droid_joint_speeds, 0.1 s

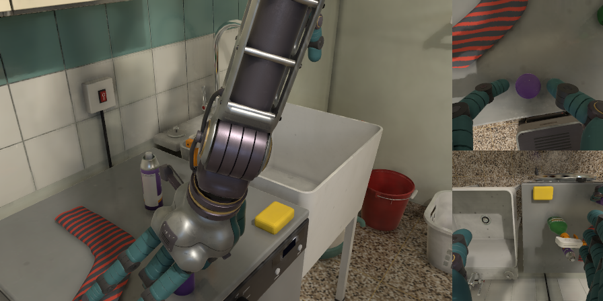R joints 10 31 16 92 -32 64 -70, 710 -251 368, 0 0 -100, 0 100 0, 202, tips 0 -119 232, 37 116 235, 0 116 235, -37 116 235. L joints -32 63 -37 116 -39 -18 134, 705 101 43, 40 -7 -91, -18 -98 0, 68, tips 0 50 232, 37 -164 207, 0 -46 234, -37 -164 207. Torso joints 238. Camera 284 496 591, 56 -69 -46, -78 -62 -1

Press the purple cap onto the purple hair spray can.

[0.00, 0.00, 0.00, 0.00, 0.00, 0.00, 0.00, 0.00, 0.000, 0.000, 0.000, 0.000, 0.000, 0.000, 0.000, 0.000, 0.000, 0.000, 0.000, 0.000, 0.00, 0.02, -0.01, 0.00, 0.02, -0.02, -0.01, 0.66, 0.000, 0.000, 0.000, 0.000, 0.000, 0.000, 0.000, 0.000, 0.000, 0.000, 0.000, 0.000, 0.000]
